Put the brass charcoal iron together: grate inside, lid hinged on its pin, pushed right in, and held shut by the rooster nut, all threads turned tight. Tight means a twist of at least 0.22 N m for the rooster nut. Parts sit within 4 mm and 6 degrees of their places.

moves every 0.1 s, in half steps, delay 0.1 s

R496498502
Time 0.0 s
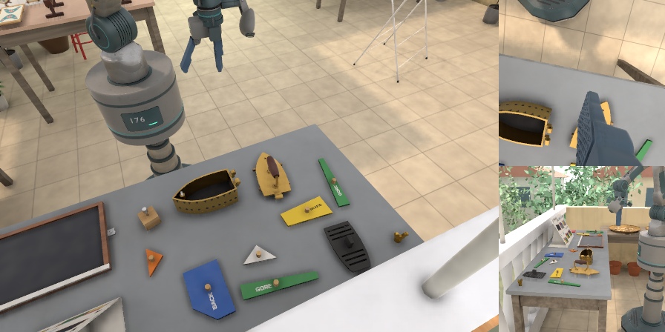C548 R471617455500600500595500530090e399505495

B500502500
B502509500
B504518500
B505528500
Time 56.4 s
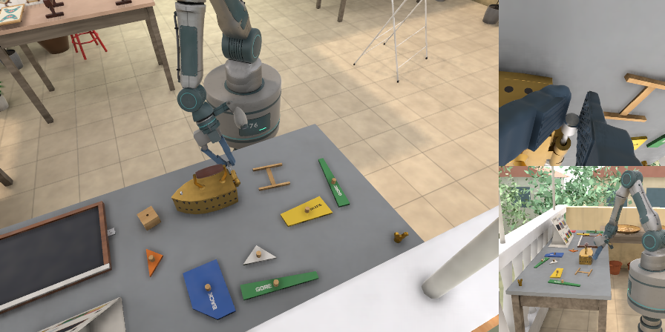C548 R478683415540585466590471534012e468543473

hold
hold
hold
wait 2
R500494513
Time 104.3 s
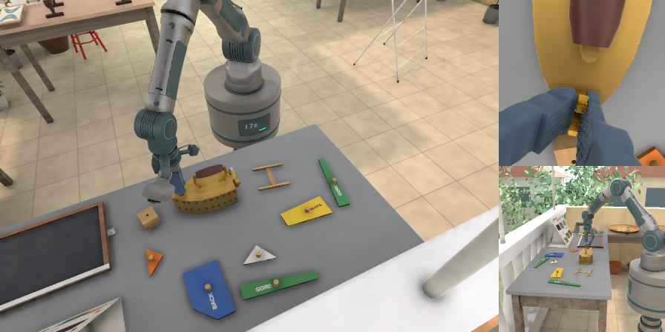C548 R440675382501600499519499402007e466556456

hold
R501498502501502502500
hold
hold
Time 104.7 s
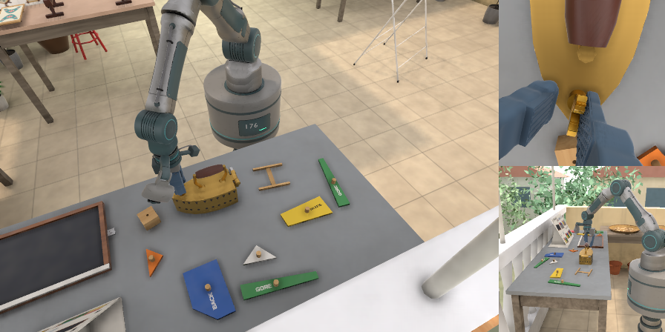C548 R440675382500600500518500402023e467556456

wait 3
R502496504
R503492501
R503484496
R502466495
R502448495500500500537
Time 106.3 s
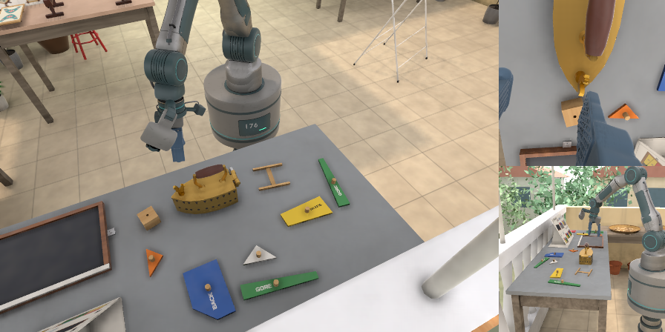C548 R444646391492597476519478404060e477536484

R506482517490500503500
R505488513495498503500
hold
R502494504500500500500
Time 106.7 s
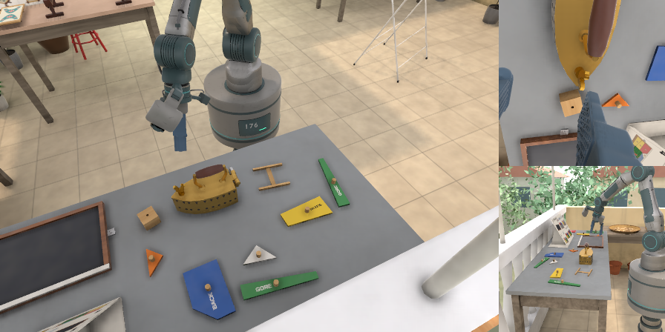C548 R446642395489594468520471406060e479532492

hold
hold
hold
hold
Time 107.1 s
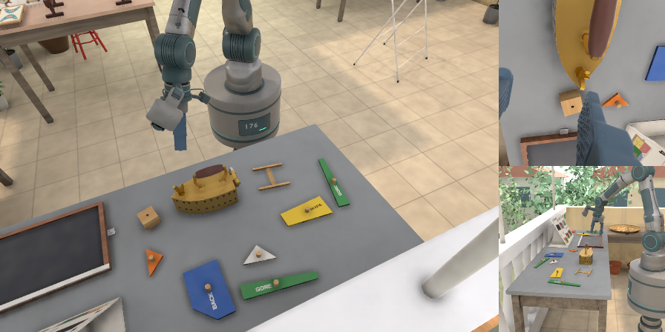C548 R446642395489594468520471406060e480532493

hold
hold
hold
hold
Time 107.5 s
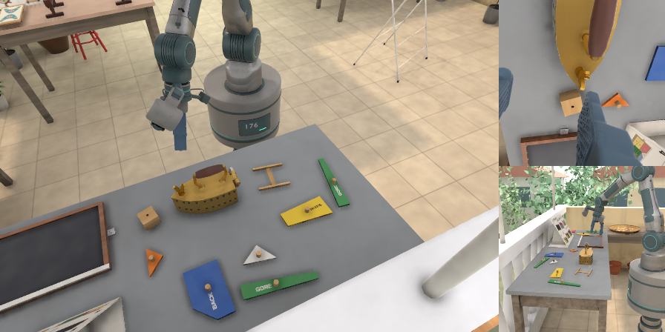C548 R446642395489594468520471406060e480532493

hold
hold
hold
hold
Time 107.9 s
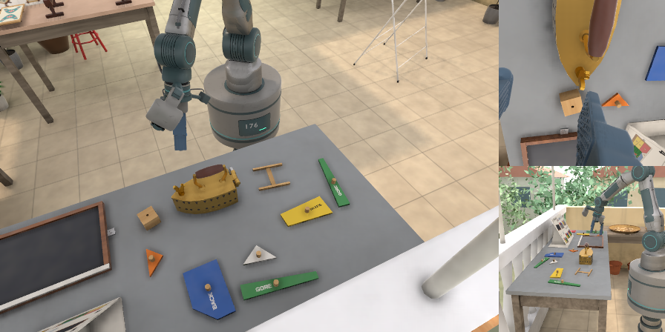C548 R446642395489594468520471406060e480532493

done
